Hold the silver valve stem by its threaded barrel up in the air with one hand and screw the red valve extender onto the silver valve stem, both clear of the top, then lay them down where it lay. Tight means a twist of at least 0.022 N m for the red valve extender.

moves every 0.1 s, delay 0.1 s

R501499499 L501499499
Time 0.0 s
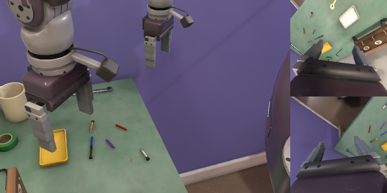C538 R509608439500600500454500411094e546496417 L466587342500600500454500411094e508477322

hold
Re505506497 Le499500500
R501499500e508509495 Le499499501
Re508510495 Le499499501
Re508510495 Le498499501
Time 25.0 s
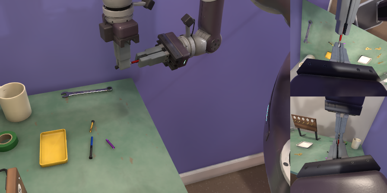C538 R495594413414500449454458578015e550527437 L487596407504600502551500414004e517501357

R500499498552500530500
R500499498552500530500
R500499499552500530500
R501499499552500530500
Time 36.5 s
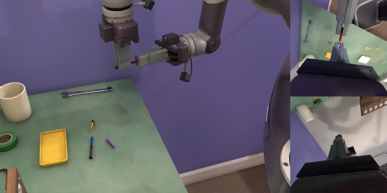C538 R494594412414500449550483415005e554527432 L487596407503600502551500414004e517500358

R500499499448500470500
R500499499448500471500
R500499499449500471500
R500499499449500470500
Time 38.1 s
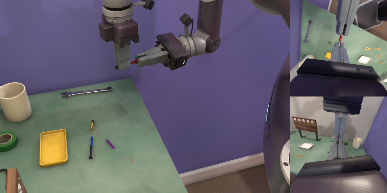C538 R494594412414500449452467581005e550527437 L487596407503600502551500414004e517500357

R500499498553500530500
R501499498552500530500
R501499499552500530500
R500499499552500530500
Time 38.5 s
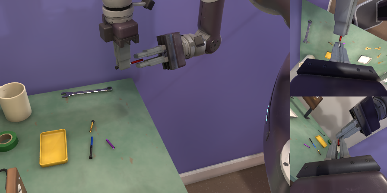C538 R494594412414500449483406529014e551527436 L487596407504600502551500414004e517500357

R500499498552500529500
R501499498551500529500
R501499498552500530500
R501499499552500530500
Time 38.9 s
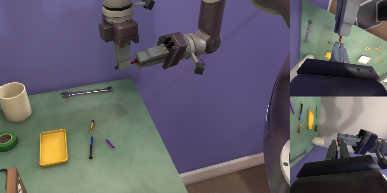C538 R494594412414500449527415455014e552527434 L487596407504600502551500414004e517500358

R500499499552500530500
R500499499552500529500
R501499498552500530500
R501499498551500530500
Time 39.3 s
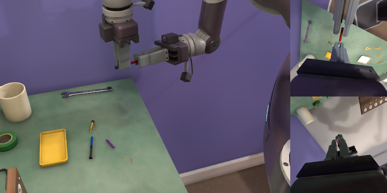C538 R494594413414500449550478416014e554527433 L487596407504600502551500414004e517500358

R501499498552501530500
R500499499552501530500e507502491 Le498501500
R500499499552500529500
R501499498552500530500
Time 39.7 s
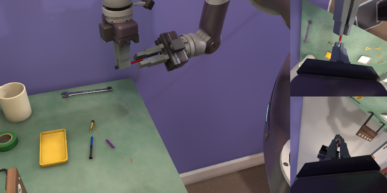C538 R494594413414500449536571439014e556528430 L487596407504600502551500414004e517500358

R501499498551500530500
R500499499552500530500
R500499499552501529500
R501499498552501530500
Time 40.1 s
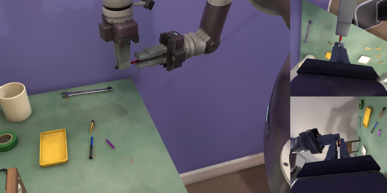C538 R494594413414500449494599510014e559529427 L487596407504600502551500414004e517500358

R501499498551500530500
R500499499551500530500
R500499499552500530500
R501499499548500528496
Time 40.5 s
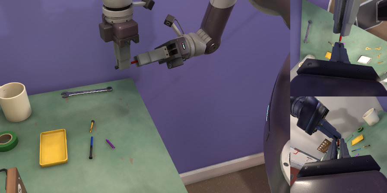C538 R494594412414500449460562567014e562531424 L487596407504600502551500414004e517500358

R501499499530500517500
R501499498511500506497
R500499498
R500499499500500500497
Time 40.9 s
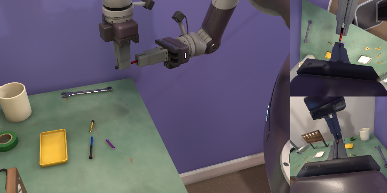C538 R494594412414500449450513585005e564532422 L487596407504600502551500414004e517500358

hold
R500499499496500498500
R500499498478500487504
R500499498459500476500
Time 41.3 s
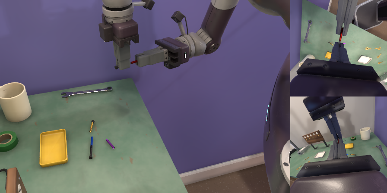C538 R494594412414500449450521584005e563532422 L487596407503600502551500414004e517500358

R500499499450500471500
R500499499449500470500
R500499499449500470500
R500499499448500470500
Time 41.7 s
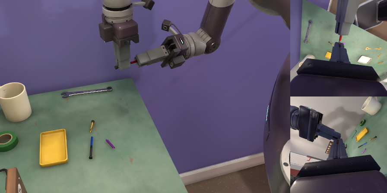C538 R494594412414500449475587542005e561530425 L487596407503600502551500414004e517500358

R500499499449500471500
R500499499449500470500
R500499499449500470500
R500499499449500470500
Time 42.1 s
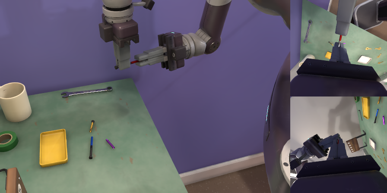C538 R494594412414500449519592467005e558529428 L487596407503600502551500414004e517500358

R500499499448500470500
R500499499449500470500
R500499499449500470500
R500499499449500470500
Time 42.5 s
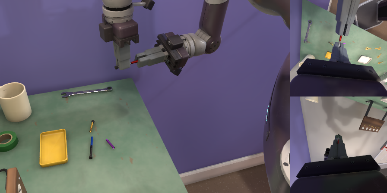C538 R494594412414500449549527417005e556528431 L487596407503600502551500414004e517500358

R500499499449500471500
R500499499448500470500
R500499499448500470500
R500499499449500471500
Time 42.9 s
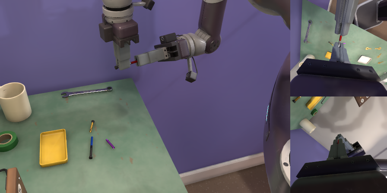C538 R494594412414500449542442430005e553527433 L487596407503600502551500414004e517500358

R500499498448501470500
R500499498449500470500
R500499499448500470500
R500499499449500471500
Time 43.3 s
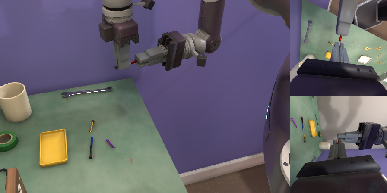C538 R494594412414500449502400496005e552527435 L487596407503600502551500414004e517500358

R500499499449501471500
R500499499448501470500
R500499499449500471500
R500499499452500473500
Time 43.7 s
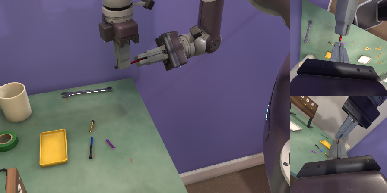C538 R494594412414500449462434564005e550526436 L487596407503600502551500414004e517500358

R500499499469500482500
hold
hold
hold
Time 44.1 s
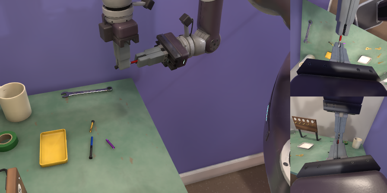C538 R494594412414500449451470582005e550527437 L487596407503600502551500414004e517500358

R500499498500501500500
hold
hold
R500499499
R500499499504500502510
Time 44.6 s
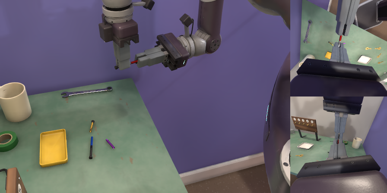C538 R494594412414500449452471582005e549527437 L487596407504600502551500414004e517500358

R500499499522500513509
R500499499541500524500
R500499498550500529500
R501499498552500530500
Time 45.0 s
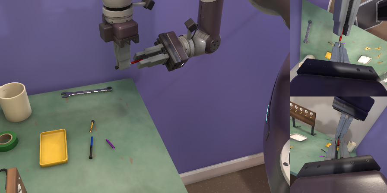C538 R494594412414500449460438568014e550527437 L487596407504600502551500414004e517500358

R501499499552500530500
R501499499552500529500
R500499498552500530500
R500499498552500530500
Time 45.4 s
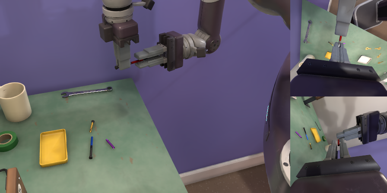C538 R494594412414500449500400500014e551527435 L487596407504600502551500414004e517500358

R501499499551500529500
R501499499551500529500
R500499499552500530500
R500499498552500530500
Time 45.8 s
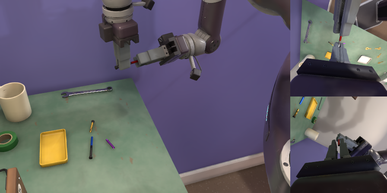C538 R494594412414500449540437433014e553527434 L487596407504600502551500414004e517500358

R501499498552501530500
R501499498551501530500
R500499499552500530500
R500499499552500529500
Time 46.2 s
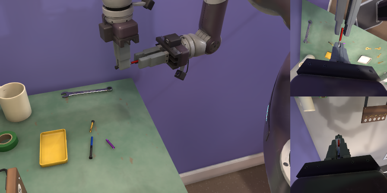C538 R494594412414499449549522416014e555528432 L487596407504600502551500414004e517500358

R501499499552500530500e508502491 Le499501501
R501499498552500530500
R501499498552501530500
R500499498552501530500
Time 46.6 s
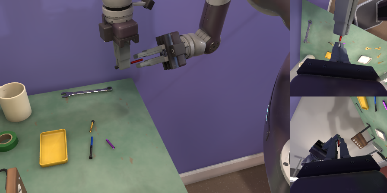C538 R494594412414500449522590463014e558529428 L487596407504600502551500414004e517500358

R500499499551500529500
R500499499551500529500
R501499499552500530500
R501499498552500530500
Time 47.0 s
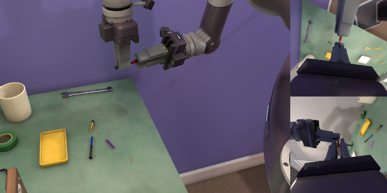C538 R494594412414500449483594529014e560530425 L487596407504600502551500414004e517500358

R501499498552500530500
R500499498548500528496
R500499499529500517500
R500499499511500506497
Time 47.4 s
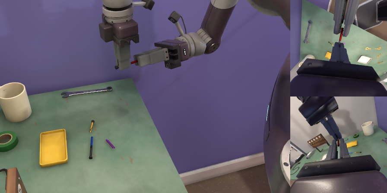C538 R494594412414500449451524584009e563531422 L487596407504600502551500414004e517500358

hold
R501499499500500500497
hold
R500499499496500498500
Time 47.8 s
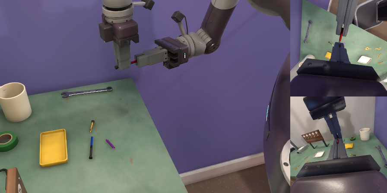C538 R494594412414500449450513585005e564532422 L487596407504600502551500414004e517500358

R500499499478500488504
R500499499459500476500
R501499499451500471500
R501499499449500471500
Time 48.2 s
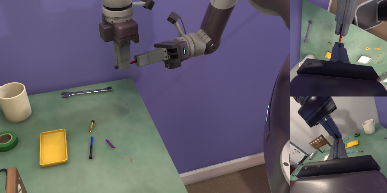C538 R494594412414500449455548575005e562531423 L487596407503600502551500414004e517500358

R500499499449500471500
R500499499448500470500
R500499499448500469500
R500499499449500470500
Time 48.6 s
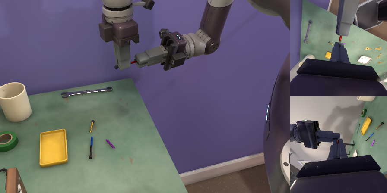C538 R494594412414499449491599514005e559530427 L487596407503600502551500414004e517500358

R500499499449500470500
R500499499449500470500
R501499499449500470500
R501499499449500470500
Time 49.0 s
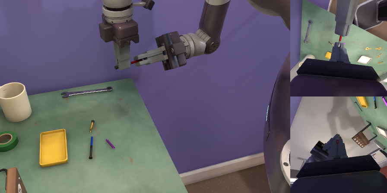C538 R494594412414500449534574442005e557528429 L487596407503600502551500414004e517500358

R500499499449500471500
R500499499449500471500
R500499499449500470500
R500499499448500470500
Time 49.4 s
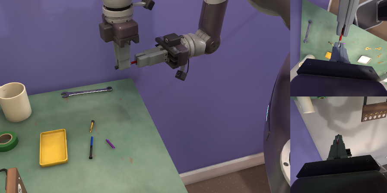C538 R494594412414500449551495414005e554528432 L487596407503600502551500414004e517500358

R501499499449500471500
R501499499448500470500
R500499499448500470500
R500499499449500471500
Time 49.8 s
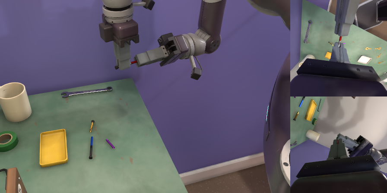C538 R494594412414500449534425443005e552527434 L487596407504600502551500414004e517500358

R500499499449500471500
R501499499448500471500
R501499499448500470500
R500499499448500470500
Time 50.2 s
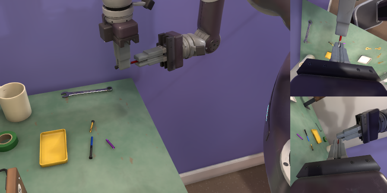C538 R494594412414500449491401514005e551527436 L487596407504600502551500414004e517500358

R500499499449500470500
R500499499452501472500
R501499499470501483500
R501499499490500495500
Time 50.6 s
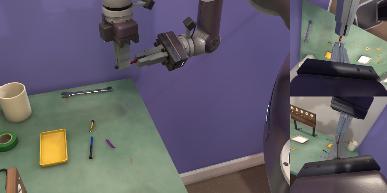C538 R494594412414500449453461579005e549526437 L487596407504600502551500414004e517500358

R501499499498500499500
hold
hold
R500499499521500512510
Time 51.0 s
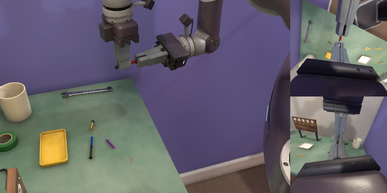C538 R494594412414500449451471582005e549527437 L487596407504600502551500414004e517500358

R500499499542500524509
R501499499550501529500
R501499498550500529500
R500499498549500528500
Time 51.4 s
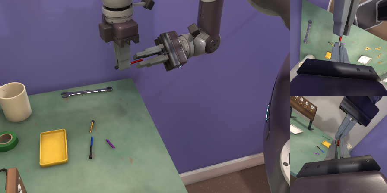C538 R494594412414500449467424556014e550527436 L487596407504600502551500414004e517500358

R500499498549500528500
R500499499550500529500
R501499499550500529500
R501499499550500528500
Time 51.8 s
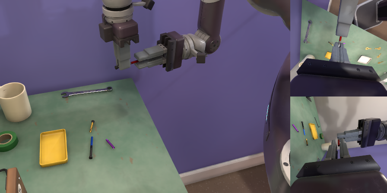C538 R494594412414500449502400496014e551527435 L487596407504600502551500414004e517500358

R501499498550500528500
R500498498550500529500
R500499498549500529500
R500499499550500528500
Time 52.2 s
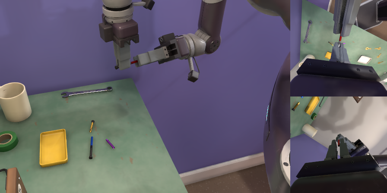C538 R494594412414500449544448427014e553527433 L487596407504600502551500414004e517500358

R501499499550501528500
R501499499550501529500
R501499499550500529500
R500499499550500529500
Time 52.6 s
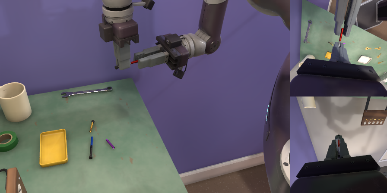C538 R494594412414500449548530418014e555528431 L487596407504600502551500414004e517500358

R500499498550500528500
R500499498549500528500
R501499498549500529500
R501499499550500529500e508504491 Le498501500
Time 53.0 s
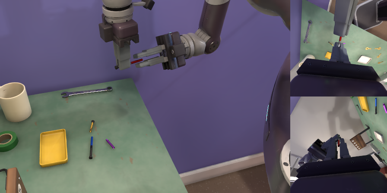C538 R494594412414500449525588459014e557529429 L487596407504600502551500414004e517500358

R501499499549501528500
R500499499550501529500
R500499498550500529500
R500499498550500529500
